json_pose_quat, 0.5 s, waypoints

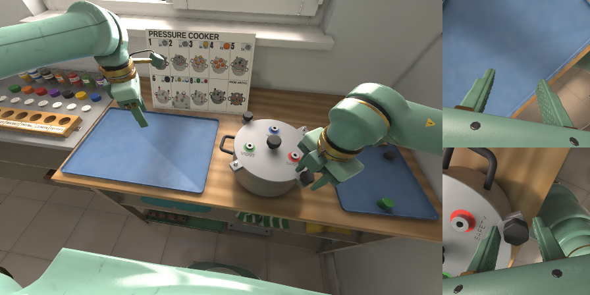R 381 -177 922, 0 1 -100, -84 -55 0, 45. L 485 280 974, 1 -1 -100, -90 -44 -1, 56. Base. Head 8 54. Camera 158 10 1316, 58 8 -81, 14 -99 0
{"right": {"position": [0.381, -0.177, 0.922], "rotation": [0.003, -0.880, 0.475, 0.004], "gripper": 0.045}, "left": {"position": [0.485, 0.280, 0.974], "rotation": [0.001, 0.847, -0.531, 0.007], "gripper": 0.056}, "base": [0.000, 0.000, 0.000], "head": [0.140, 0.944]}

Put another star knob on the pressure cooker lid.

{"right": {"position": [0.381, -0.176, 0.923], "rotation": [0.007, -0.997, -0.083, 0.002]}}
